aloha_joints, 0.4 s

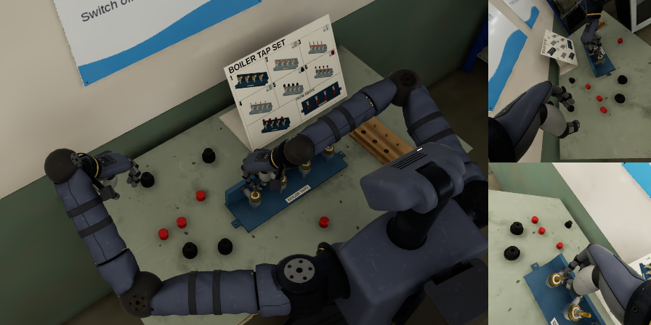R joints 105 6 -100 106 -113 61 -110, 437 146 952, 0 0 -100, 76 65 0, 3, tips 16 33 124, 16 57 126, 7 45 63, -10 42 56, -22 41 51. L joints 75 68 -33 71 104 -110 -53, 480 481 1093, 1 0 -100, -44 90 0, 35, tips 15 -22 124, 24 -72 125, 6 -72 126, -10 -40 66, -21 -39 59. Torso joints 623. Base. Camera -253 512 2139, 53 -25 -81, -43 -90 0
[1.306, 1.193, -0.573, 1.242, 1.820, -1.914, -0.930, 0.36, 0.015, -0.022, 0.124, 0.024, -0.072, 0.125, 0.006, -0.072, 0.126, -0.010, -0.040, 0.066, -0.021, -0.039, 0.059, 1.839, 0.098, -1.744, 1.851, -1.966, 1.064, -1.916, 0.03, 0.016, 0.033, 0.124, 0.016, 0.057, 0.126, 0.007, 0.045, 0.063, -0.010, 0.042, 0.056, -0.022, 0.041, 0.051, 0.623, 0.000, 0.000, 0.000]

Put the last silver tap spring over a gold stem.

[1.306, 1.194, -0.573, 1.242, 1.821, -1.914, -0.931, 0.36, 0.015, -0.022, 0.124, 0.024, -0.072, 0.125, 0.006, -0.072, 0.126, -0.010, -0.040, 0.065, -0.021, -0.039, 0.059, 1.788, 0.089, -1.790, 1.855, -2.048, 1.042, -1.874, 0.00, 0.016, 0.044, 0.121, 0.018, 0.046, 0.122, 0.007, 0.045, 0.063, -0.011, 0.042, 0.056, -0.021, 0.041, 0.052, 0.623, 0.000, 0.000, -0.001]
